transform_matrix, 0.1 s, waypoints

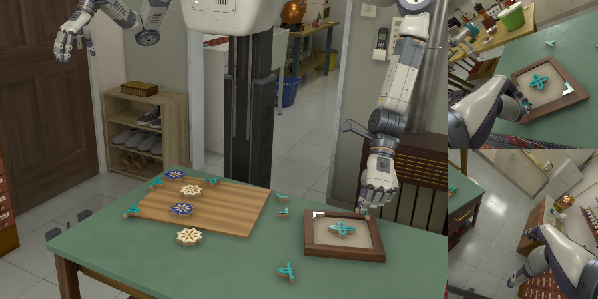R 318 -396 328, 0 0 -100, 100 0 0, 96, tips 15 -12 123, 21 106 124, 4 106 125, -13 107 122, -28 104 102. L 295 560 54, 8 -19 -98, -88 -47 1, 0, tips 16 -35 124, 17 -54 126, 7 -45 63, -10 -43 56, -22 -42 51. Base. Camera 1331 804 631, -78 -49 -39, -54 84 1
right matrix: -0.001 1.000 -0.001 0.318 1.000 0.001 0.002 -0.396 0.002 -0.001 -1.000 0.328; gripper: 0.096; thumb: 0.015 -0.012 0.123; index: 0.021 0.106 0.124; middle: 0.004 0.106 0.125; ring: -0.013 0.107 0.122; little: -0.028 0.104 0.102
left matrix: 0.459 -0.884 0.085 0.295 -0.864 -0.467 -0.191 0.560 0.208 0.015 -0.978 0.054; gripper: 0.000; thumb: 0.016 -0.035 0.124; index: 0.017 -0.054 0.126; middle: 0.007 -0.045 0.063; ring: -0.010 -0.043 0.056; little: -0.022 -0.042 0.051
base: 0.000 0.000 0.000

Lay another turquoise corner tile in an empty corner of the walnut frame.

right matrix: -0.001 1.000 -0.001 0.318 1.000 0.001 0.001 -0.396 0.001 -0.001 -1.000 0.329
left matrix: 0.463 -0.882 0.083 0.294 -0.862 -0.470 -0.191 0.559 0.207 0.016 -0.978 0.041; thumb: 0.018 -0.047 0.120; index: 0.018 -0.042 0.121; little: -0.022 -0.042 0.050
base: 0.000 0.000 -0.001
